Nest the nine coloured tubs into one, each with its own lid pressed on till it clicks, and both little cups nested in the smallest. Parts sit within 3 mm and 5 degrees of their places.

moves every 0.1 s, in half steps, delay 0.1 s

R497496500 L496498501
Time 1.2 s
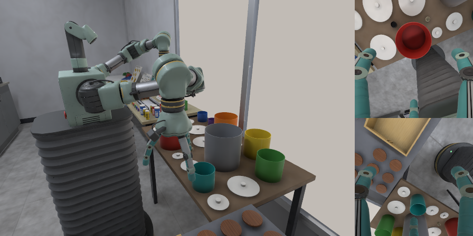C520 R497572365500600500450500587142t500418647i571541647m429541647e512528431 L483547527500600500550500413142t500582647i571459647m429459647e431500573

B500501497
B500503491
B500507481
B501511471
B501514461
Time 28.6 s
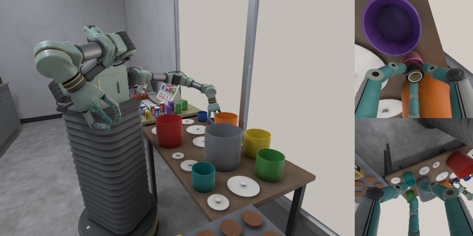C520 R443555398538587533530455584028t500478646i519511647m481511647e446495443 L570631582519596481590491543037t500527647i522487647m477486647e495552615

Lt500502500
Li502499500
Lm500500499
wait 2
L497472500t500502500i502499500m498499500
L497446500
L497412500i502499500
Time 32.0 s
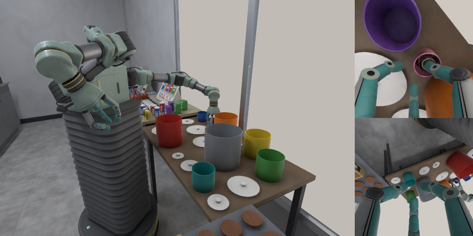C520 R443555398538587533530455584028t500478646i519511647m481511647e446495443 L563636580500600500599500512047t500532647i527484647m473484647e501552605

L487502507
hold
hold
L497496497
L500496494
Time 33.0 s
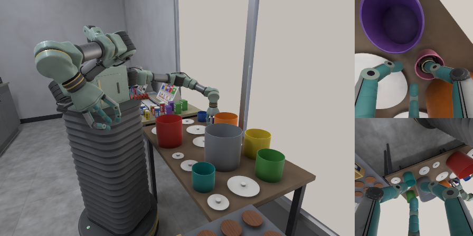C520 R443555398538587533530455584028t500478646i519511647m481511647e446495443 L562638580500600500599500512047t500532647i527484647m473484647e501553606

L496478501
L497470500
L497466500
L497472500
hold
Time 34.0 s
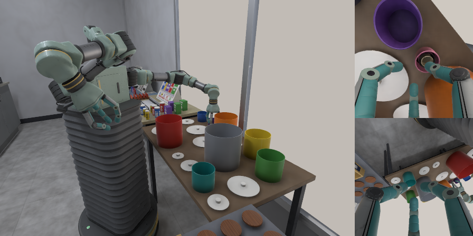C520 R444555398538587533530455584028t500478646i519511647m481511647e446495443 L562629581500600500599500512047t500532647i527484647m473484647e500549608

L496394496
L495380494
L495376494
L495386494
L495400494
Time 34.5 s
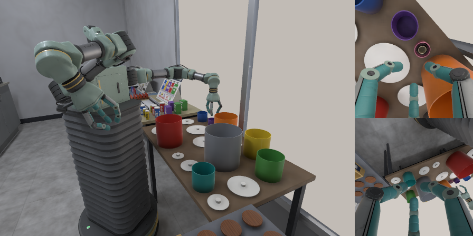C520 R443555398538587533530455584028t500478646i519511647m481511647e446495443 L562606580501600500599499512047t500532647i527484647m473484647e498539611

L496424496
L497446497
L497468497
hold
hold
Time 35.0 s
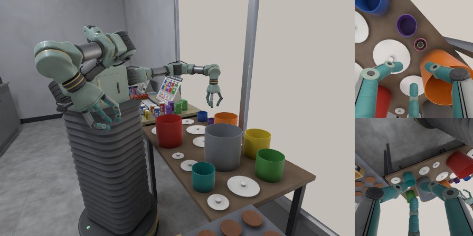C520 R443555398538587533530455584028t500478646i519511647m481511647e446495443 L562596579501600500599499512047t500532647i527484647m473484647e498535611

hold
B501500500
B506496497
B516489491
B528481485
B537475481
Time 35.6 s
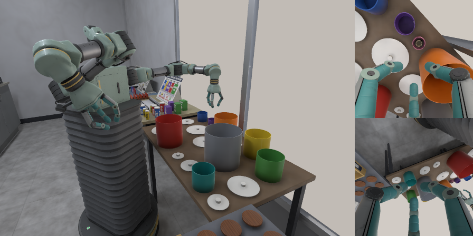C520 R443554395538587532532455584028t500478646i519511647m481511647e448496435 L564596573501600499599499511047t500532647i527484647m473484647e504534602

L502498487 B544470478
B547468476
B546469476
B541472478
B534477482
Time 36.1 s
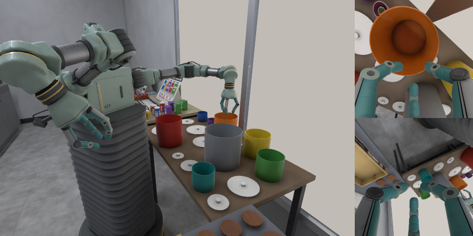C520 R446555365540586530538454581028t500478646i519511647m481511647e452496411 L580596535500600500600500503047t500532647i527484647m473484647e519534574

B524484487
B512492493
hold
hold
hold
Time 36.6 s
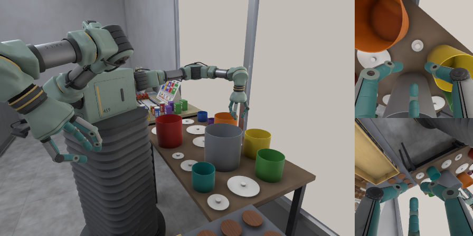C520 R445555353542586528541455579028t500478646i519511647m481511647e453495398 L585596517500600500600500499047t500532647i527484647m473484647e526534558

hold
hold
hold
hold
hold
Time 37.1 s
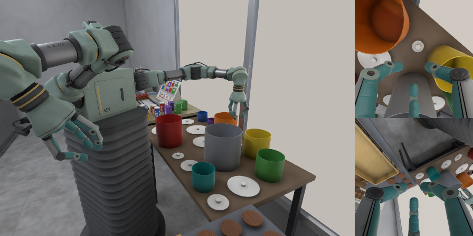C520 R445555353542587528541455579028t500478646i519511647m481511647e453495397 L586596517500600500600500499047t500532647i527484647m473484647e527535557

hold
hold
hold
hold
L504518499t500494500i496502500m504502500
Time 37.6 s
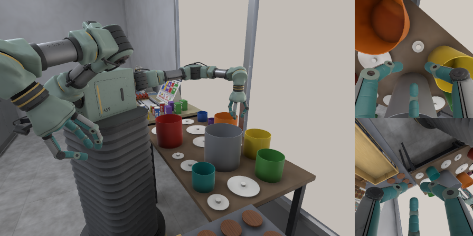C520 R445555353542587528541455579028t500478646i519511647m481511647e454495397 L586596518500600500600500499047t500532647i527484647m473484647e527535557

L513544499
L524576499t500494500i496502500m504502500
L530598497t500495500i496503500m504503500
L524616499i496503500m504503500
R497498500 L511624498i496502500m504503500
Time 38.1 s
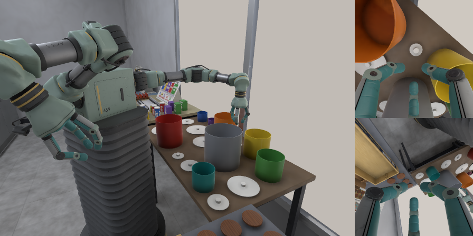C520 R445555353542587528541455579028t500478646i519511647m481511647e454495397 L590609517500600500600500499034t500524647i523487647m477487647e530542552

L500618500t500495498i495503498m505503498
L497606500t500499500i498501500m502501500
L496580501
L497556500
L497528500t500501500
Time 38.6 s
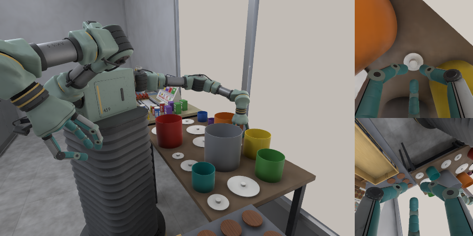C520 R445555353542587528541455579028t500478646i519511647m481511647e453495398 L591632517500600500600500500027t500521647i519489646m481489646e530552547

hold
hold
hold
L494500503
L494504503
L494512503
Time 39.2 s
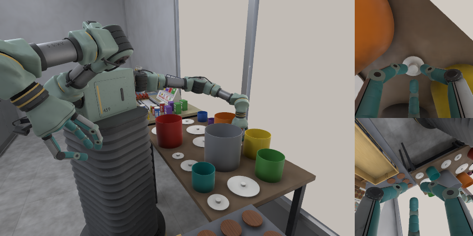C520 R445555353542587528541455579028t500478646i519511647m481511647e454495398 L591635517500600500600500499027t500522647i519489647m481489647e530554547

L496516501
L497516500
L497512500
L497506500
hold
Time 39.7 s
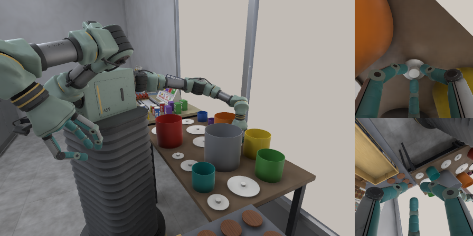C520 R445555353542587528541455579028t500478646i519511647m481511647e454495398 L591639517500600500600500500027t500522647i519489647m481489647e530556546

hold
Lt500496500i496502500m504502500
Lt500495500
Lt500495500i495502500m505502500
L496496498t500495500i495503500m505502500
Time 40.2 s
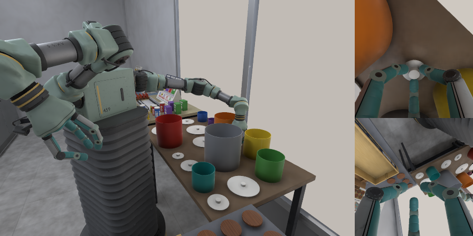C520 R445555353542587528541455579028t500478646i519511647m481511647e454495398 L591639518500600500600500499020t500518647i516491647m484491647e530556546

Lt500495500i495503500m505503500
Lt500495498i493504497m507504497
Lt500485491i481511487m519511487
Lt500476484i470517476m529517476
Lt500474483i468518473m531519473
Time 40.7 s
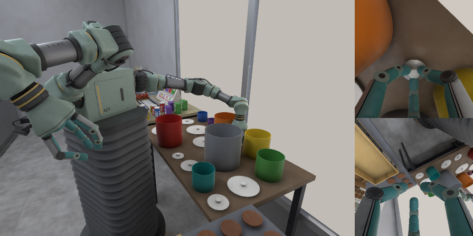C520 R445555353542587528541455579028t500478646i519511647m481511647e454495398 L591639517500600500600500499014t500515646i513492646m487492646e530556546

Li469518475m530518475
hold
hold
L496476498
L494452497
L490418493
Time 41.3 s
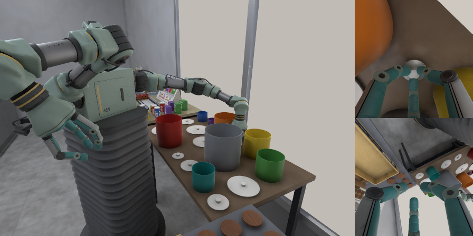C520 R445555353542587528541455579028t500478646i519511647m481511647e454495398 L591637517500600500600500499014t500515646i513492646m487492646e530554547

L486396488
L485382484
L484376482
L485376481
L485376481
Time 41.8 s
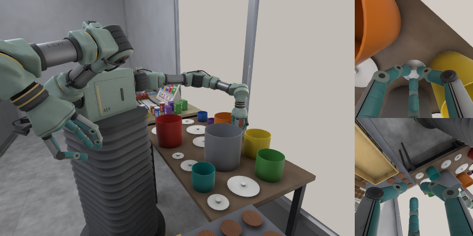C520 R445555353542587528541455579028t500478646i519511647m481511647e453495398 L589614514501600500600499499014t500515646i513492646m487492646e529543552

L485388484
L486402485
L489426491
L493446493
L494468497
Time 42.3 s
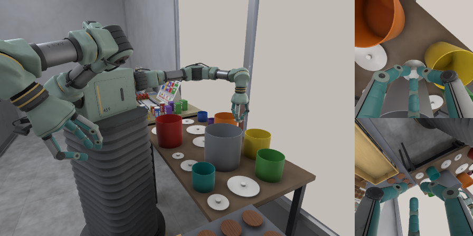C520 R445555353542587528541455579028t500478646i519511647m481511647e454495398 L587595512501600500600499500014t500515646i513492646m487492646e529535553

hold
L496494498
hold
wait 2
B499501501
B494505510
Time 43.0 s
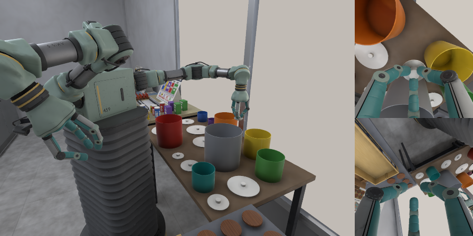C520 R445555353542587528541455579028t500478646i519511647m481511647e454495398 L587593511500600500600500500014t500515646i513492646m487492646e529534553

B484512527
B473520545
B466526557
B462529562
Lt500476485m529519476 B464527559
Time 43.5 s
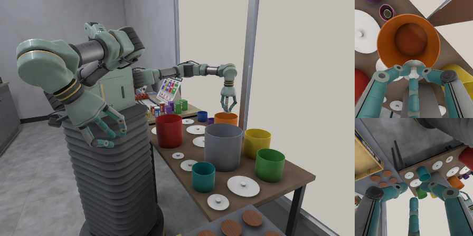C520 R459554378537587534527455585028t500478646i519511647m481511647e460495423 L574593557501600500599500516014t500515646i513492646m487492646e509534589

B470523549
B480515533
L501494480 B492506515
hold
hold
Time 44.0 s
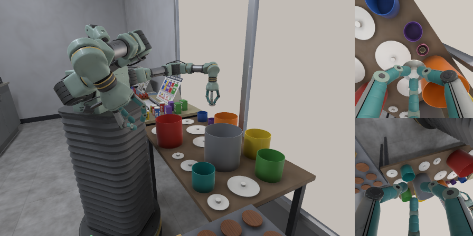C520 R466555394533587538519455587028t500478646i519511647m481511647e463496438 L562593583501600500597499525014t500515646i513492646m487492646e496534608

hold
hold
hold
Li470519474
hold
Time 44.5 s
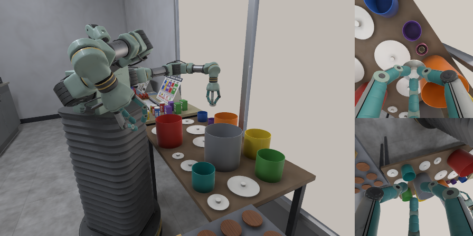C520 R466554395533587537519455587028t500478646i519511647m481511647e463495440 L562594584501600500597500525014t500515646i513492646m487492646e495534609

hold
hold
hold
hold
L497500500
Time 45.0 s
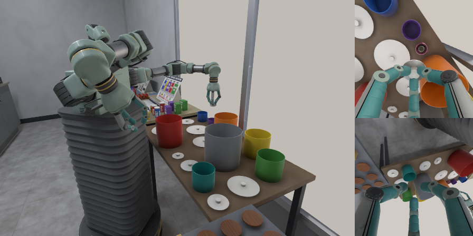C520 R466555394533587538519455587028t500478646i519511647m481511647e463495439 L562594583500600500597500525014t500515646i513493646m487493646e495534609

L503514497500506500500
L513534493500512500500
L524560494500520500500
L533582494501524499500
L534596496501526499500
